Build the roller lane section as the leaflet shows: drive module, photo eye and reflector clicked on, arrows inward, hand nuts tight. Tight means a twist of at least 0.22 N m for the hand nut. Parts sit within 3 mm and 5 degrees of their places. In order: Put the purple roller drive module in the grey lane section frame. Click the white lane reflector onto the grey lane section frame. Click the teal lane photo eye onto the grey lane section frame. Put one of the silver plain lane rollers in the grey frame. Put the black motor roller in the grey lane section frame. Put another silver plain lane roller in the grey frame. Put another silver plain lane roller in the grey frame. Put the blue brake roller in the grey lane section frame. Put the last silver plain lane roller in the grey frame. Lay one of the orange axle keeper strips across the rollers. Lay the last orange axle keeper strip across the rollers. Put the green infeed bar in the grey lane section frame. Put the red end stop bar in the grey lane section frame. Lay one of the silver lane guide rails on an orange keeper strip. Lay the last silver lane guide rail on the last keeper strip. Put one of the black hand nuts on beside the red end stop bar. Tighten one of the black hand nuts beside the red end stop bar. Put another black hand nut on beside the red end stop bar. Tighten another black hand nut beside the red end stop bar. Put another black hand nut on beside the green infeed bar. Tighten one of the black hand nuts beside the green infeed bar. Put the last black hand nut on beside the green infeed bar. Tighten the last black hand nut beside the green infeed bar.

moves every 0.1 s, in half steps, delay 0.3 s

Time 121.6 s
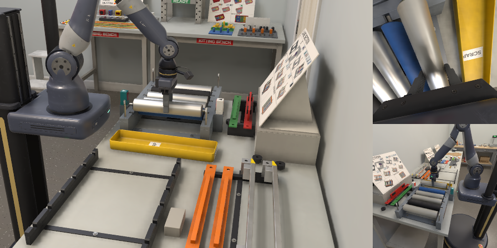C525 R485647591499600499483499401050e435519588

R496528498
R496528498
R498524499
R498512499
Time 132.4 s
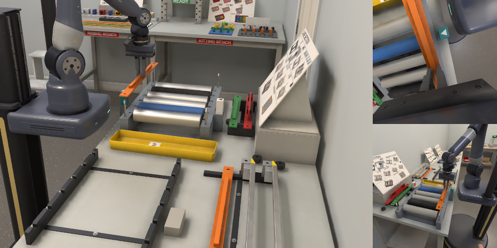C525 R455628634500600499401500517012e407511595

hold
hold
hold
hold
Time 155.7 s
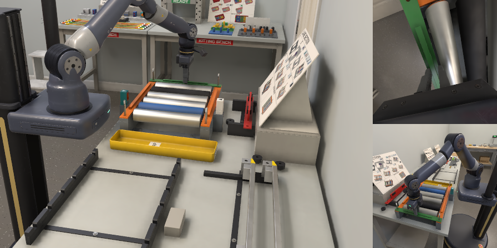C525 R502649682500600499481499402019e448545634

R581486417504558497500
R583488417504562497500
R584488416504566497500
R584488416503568495500
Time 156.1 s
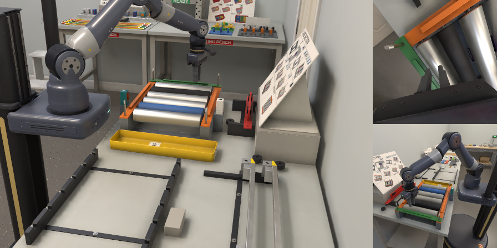C525 R516644668500600501454501411019e454544626

R582486415503568495500
R582486415502568496500
R585486414503566495500
R582488415501562494500
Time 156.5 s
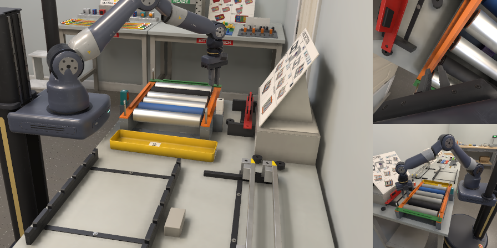C525 R534642651504600502418504443019e462548617

R576490418500554496500
R566492429499542497500
R554496441499532497500
R540498457499522497500
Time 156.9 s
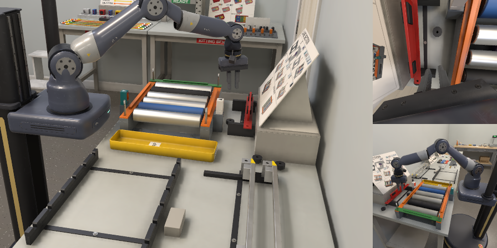C525 R552639633508600501401508489019e470555608

R524500472499512497500
hold
R500498496
hold
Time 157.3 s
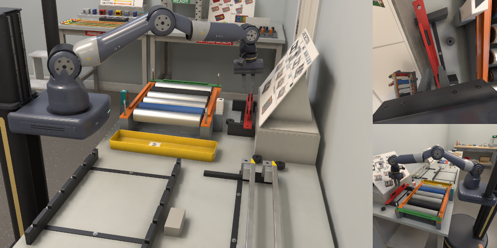C525 R565639620509600498401509514019e478567603

hold
R498514499500500500497
R497530496
R497542496
R496542498
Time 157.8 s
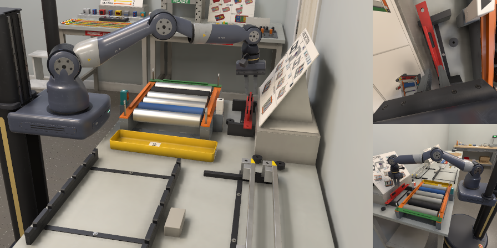C525 R566639618509600498402510516019e478569603

R498540499
R498532499
R498518499
hold
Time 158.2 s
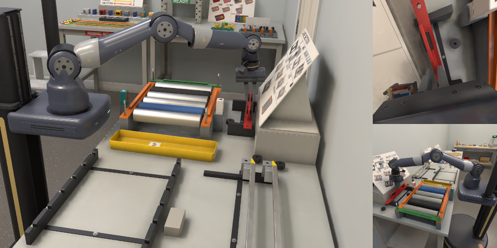C525 R566647618509600498402509516016e479572603

hold
hold
hold
R497498496501500498484
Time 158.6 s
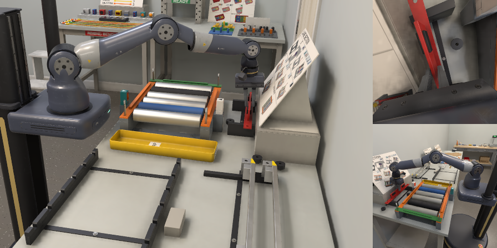C525 R566652618509600498402509516016e480574603

hold
hold
hold
R498500499
hold
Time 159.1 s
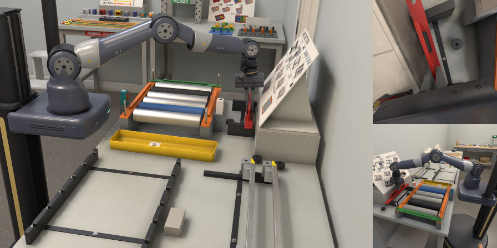C525 R566652618510599498402510516008e480573603

R498488499
R496466498500500500500
R489436495500498500500
R476414489500492500500
R457410480500484500500
R433418469501472503500
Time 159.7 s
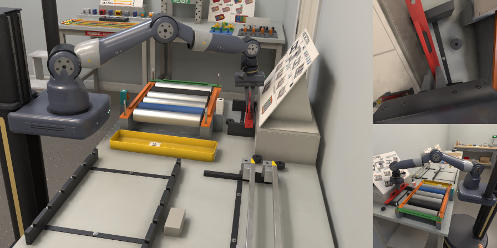C525 R566650618509600498402510516008e479572603

R412434461501460503500
R399452452500450504500
R391470451498442504500
R391484451497438505500
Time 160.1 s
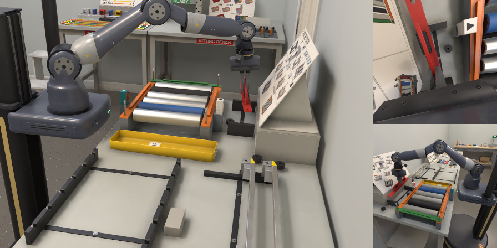C525 R560634615510600499401510507008e471553599

R392492452497436505500
R395496451497436505500
R395496451497436505500
R393496450496434505500
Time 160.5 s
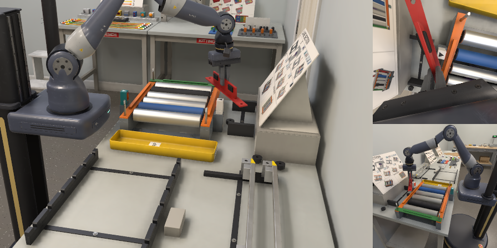C525 R535626604506600502408507462008e454532593

R391496449496436503500
R391498449496440503500
R399498452496448503500
R408500455496456503500
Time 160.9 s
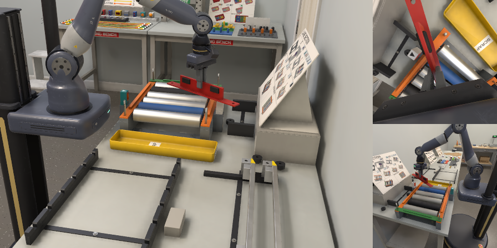C525 R512625594502600502437503423008e439521588

R428502464496468503500
R444504474497478501500
R466504484497486501500
R484500492
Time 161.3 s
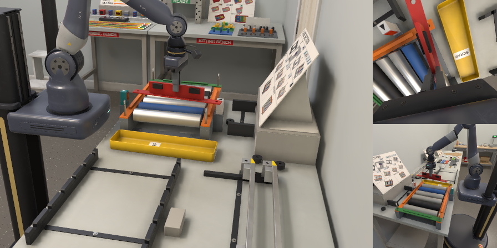C525 R491626584500600501472501404008e423515585

R497498496500500500500
hold
hold
R500496500
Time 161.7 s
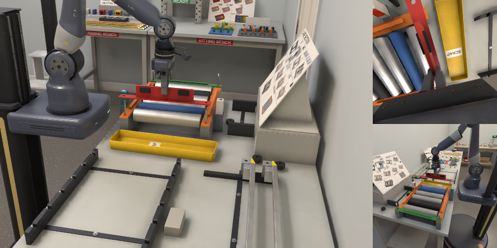C525 R482627580500600499484499401008e418513584

hold
R502496501
hold
R500498500
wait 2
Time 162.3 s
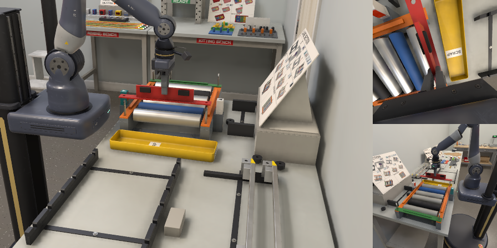C525 R483626580500600499483499401008e418513584

R498504499
R498512499502500501500
R499516497
R499516497
R498516499
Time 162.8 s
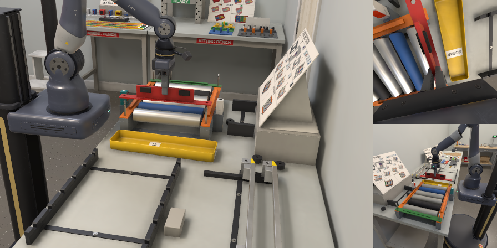C525 R483627580500600499483499401008e419513584

R498514499
hold
R498500499
hold
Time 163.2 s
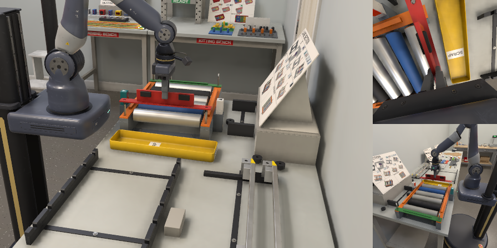C525 R483631580499600500483500401008e422514584

hold
hold
hold
R496498498
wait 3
R498514499
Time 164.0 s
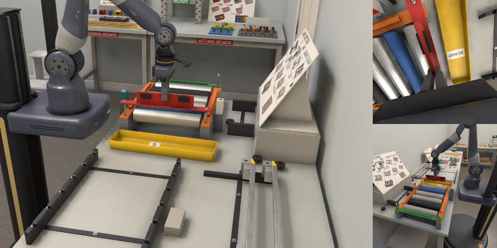C525 R483633580499600500483500401008e423514584

R498532499
R498542499
R498544499
R498538499
R498530499
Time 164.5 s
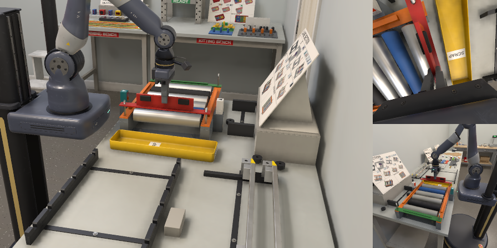C525 R483636580500600500483500401008e425515583

R497516501
hold
hold
R498502499500500500520
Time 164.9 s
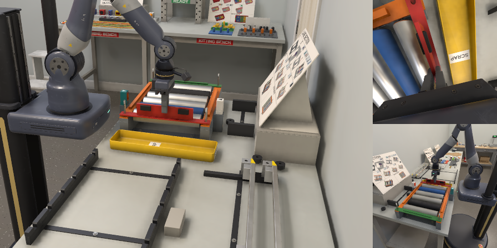C525 R483644580499600500483500401008e432518583

hold
R498502499
hold
R498496499
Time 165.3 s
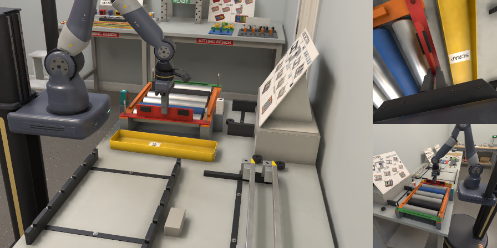C525 R483645580500600500483500401008e433518583

R498480499
R498464499
R500450500
R500444500
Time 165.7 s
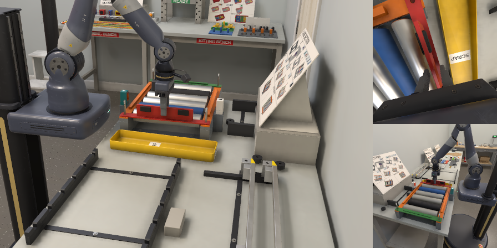C525 R482646580499600500483500401028e433518583

R498450499
R498460499
R499478497
hold
